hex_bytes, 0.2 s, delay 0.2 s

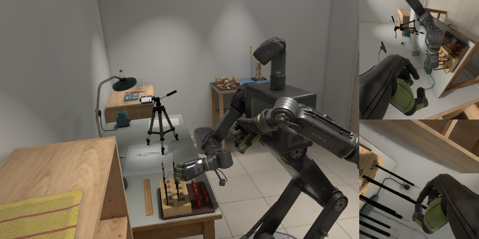R -75 645 1094, -80 22 56, -57 2 -82, 0, tips 18 37 106, 19 52 108, 7 45 63, -10 43 56, -22 42 51. L 148 436 862, -67 74 -4, 4 -2 -100, 10, tips 18 -29 106, 18 -64 108, 7 -44 74, -10 -40 66, -21 -39 60. Base. Camera 837, -3 34 94, 100 8 0

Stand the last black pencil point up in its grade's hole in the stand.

8098017DB800800800FFE800800800800800800800800800800800800800800800800800800800800800E5D800800800800800800800800800800800800800800800800800800
